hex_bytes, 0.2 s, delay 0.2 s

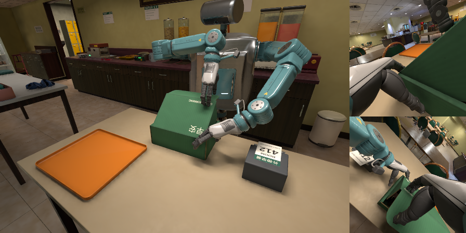R 143 250 667, 10 98 19, -47 21 -86, 78, tips 15 0 125, 21 93 126, 4 94 125. L 113 390 548, -38 85 36, 85 17 49, 96, tips 15 10 124, 21 -103 125, 4 -105 125. Base. Camera 458, -1 45 89, 100 3 0

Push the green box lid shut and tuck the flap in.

800800800800800800313800800800800800800800800800800800800800800800000800800800800800800800800800800800800
